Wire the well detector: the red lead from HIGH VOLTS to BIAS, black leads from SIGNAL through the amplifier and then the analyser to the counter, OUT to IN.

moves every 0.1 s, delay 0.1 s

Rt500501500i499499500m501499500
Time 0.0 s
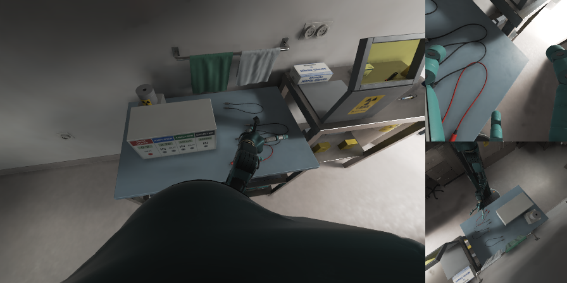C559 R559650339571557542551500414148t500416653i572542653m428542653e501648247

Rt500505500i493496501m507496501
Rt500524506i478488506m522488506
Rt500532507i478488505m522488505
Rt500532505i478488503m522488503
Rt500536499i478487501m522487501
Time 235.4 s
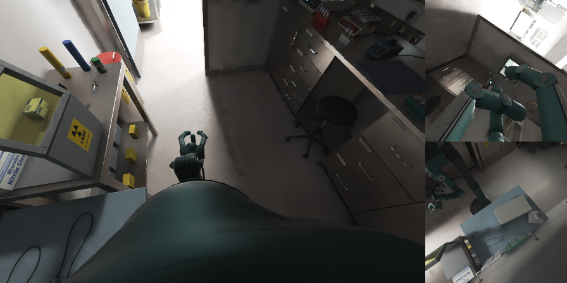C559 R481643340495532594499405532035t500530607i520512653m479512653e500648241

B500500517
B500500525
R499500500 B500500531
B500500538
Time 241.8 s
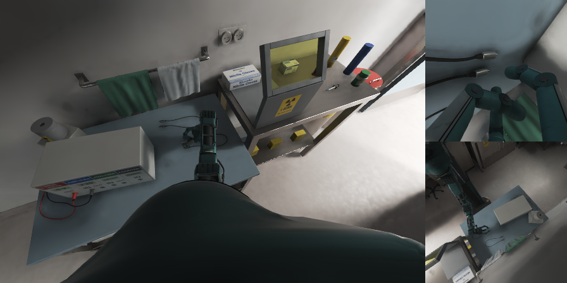C559 R467687358426567492434426490035t500529607i520512653m479512653e499631294

R511501494497483503500
R511500494498485503500
R507499496499491502500
hold
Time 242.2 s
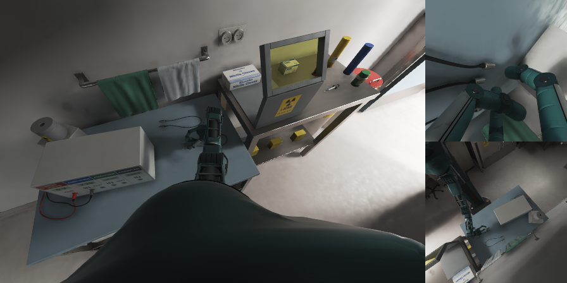C559 R471687356426564477439423481035t500530607i520512653m479512653e501626300

hold
hold
hold
hold
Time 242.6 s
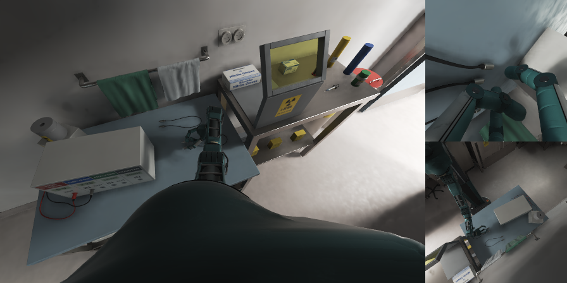C559 R471687356426564477439423481035t500530607i520512653m479512653e501626300

R499501500
R499501501
hold
hold
hold
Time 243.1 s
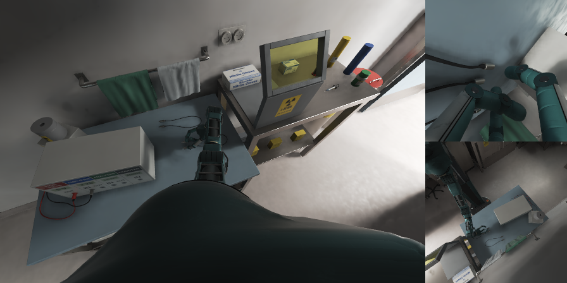C559 R470687356426564477439423481035t500530607i520512653m479512653e501626301

R493510499500504500500
R487520498500507500500
R490521498500505500500
R497515501
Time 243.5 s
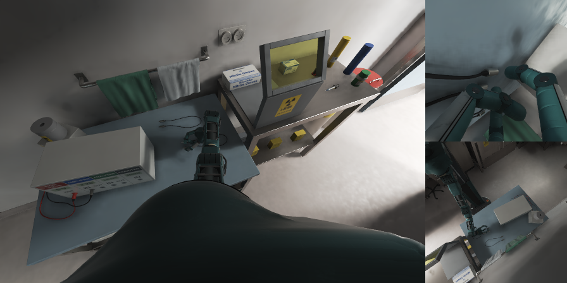C559 R467694355425564482438423485035t500530607i520512653m479512653e499627299

R500511501
R501508500
R501506500
R500503500
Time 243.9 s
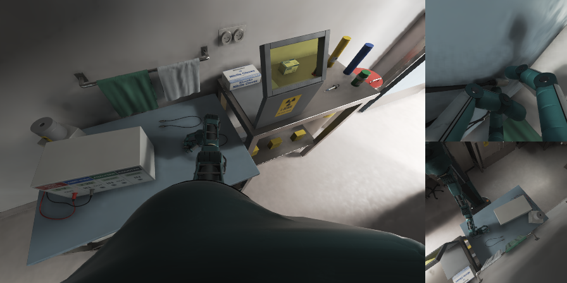C559 R467698356425564482438423485035t500530606i520512653m479512653e499626301

hold
hold
hold
Ri491495501m509495501
Ri482489490m519489490
